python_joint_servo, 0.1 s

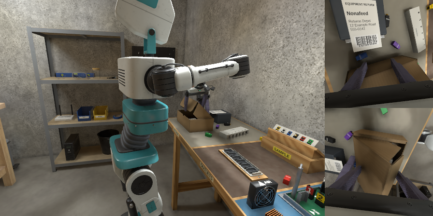R joints 101 9 -99 97 -87 60 7, 427 117 136, 13 36 -92, -98 16 -7, 114. L joints 93 35 -106 73 -63 68 -159, 545 145 64, -6 -37 -93, -15 -91 37, 78. Torso joints 395. Base. Camera -200 -785 422, 39 88 -26, 92 -40 2
right.servo_j([1.762, 0.162, -1.726, 1.691, -1.516, 1.049, 0.120])
right.gripper.move(0.114)
left.servo_j([1.623, 0.608, -1.847, 1.277, -1.092, 1.184, -2.768])
left.gripper.move(0.078)
torso.move(0.395)
base.move(0.000, 0.000, 0.000)

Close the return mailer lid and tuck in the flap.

right.servo_j([1.776, 0.159, -1.720, 1.714, -1.516, 1.055, 0.148])
left.servo_j([1.623, 0.609, -1.848, 1.282, -1.092, 1.184, -2.767])
